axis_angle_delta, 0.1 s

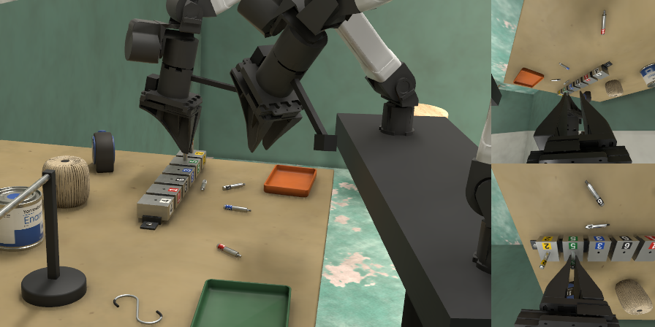R 478 -149 59, 16 -5 -99, 29 96 0, 7. L 358 97 144, 36 -52 -77, 82 57 0, 24. Camera 419 1121 461, -4 -95 -32, -100 2 4

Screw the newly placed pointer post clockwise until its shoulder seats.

right position: 0.1 0.1 0.0; rotation: 0.00 0.00 -1.00 25.7; gripper: 0.0
left position: 0.0 0.0 0.0
